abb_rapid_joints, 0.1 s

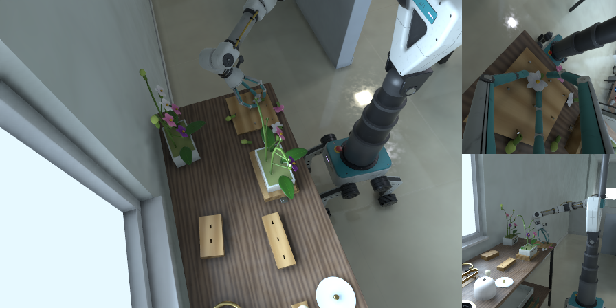R joints 74 32 -91 76 107 -97 -64, 496 -171 35, -56 11 -82, -23 93 28, 48, tips 0 -33 200, 22 12 199, -28 17 199. Torso joints 402. Base. Camera 658 635 1079, 0 -48 -88, -98 18 -10
MoveAbsJ [74.5,32.0,-91.3,76.3,107.0,-96.7,-63.9], vmax, fine, tool0;
g_MoveTo 47.7;
Set_thumb [0.0,-32.7,199.6];
Set_index [22.0,12.5,199.5];
Set_middle [-28.3,16.6,199.4];
Set_torso [402.5];
Set_base [0.0,0.0,0.0];

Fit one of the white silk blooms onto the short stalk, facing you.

MoveAbsJ [76.4,33.0,-90.0,78.0,108.3,-98.9,-62.4], vmax, fine, tool0;
g_MoveTo 32.7;
Set_thumb [0.0,-30.8,199.3];
Set_index [19.6,11.0,198.7];
Set_middle [-25.7,14.6,198.6];
Set_base [-0.1,0.0,0.0];
